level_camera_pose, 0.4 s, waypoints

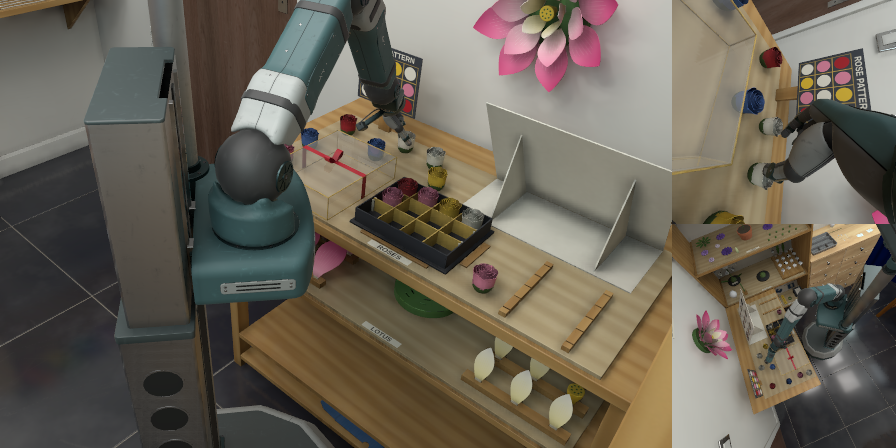R 207 751 1409, 54 84 9, -17 0 99, 32, tips 15 14 124, 15 79 125, 6 43 74. Base. Camera 859, 3 59 80, 100 -5 0
R552688602554584509483500599032t500500500i500500500m500500500 B500500500

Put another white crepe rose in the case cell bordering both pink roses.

R556690624557581514477500597031m500500499
